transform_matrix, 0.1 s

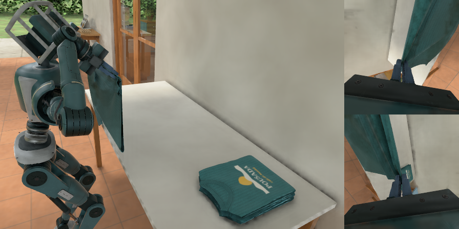R 259 -304 474, 75 -1 -66, 66 0 75, 5. L 252 323 473, 75 1 -66, -66 -1 -75, 6. Base. Camera 34 -1186 757, 44 78 -45, 89 -46 6
right matrix: 0.006 0.663 0.749 0.259 1.000 0.003 -0.011 -0.304 -0.009 0.749 -0.663 0.474; gripper: 0.005
left matrix: 0.012 -0.661 0.751 0.252 -1.000 -0.006 0.011 0.323 -0.003 -0.751 -0.661 0.473; gripper: 0.006
base: 0.000 0.000 0.000

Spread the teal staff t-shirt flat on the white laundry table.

right matrix: 0.006 0.701 0.713 0.275 1.000 0.000 -0.008 -0.304 -0.006 0.713 -0.701 0.454; gripper: 0.007
left matrix: 0.011 -0.699 0.715 0.267 -1.000 -0.003 0.013 0.324 -0.007 -0.715 -0.699 0.452; gripper: 0.007
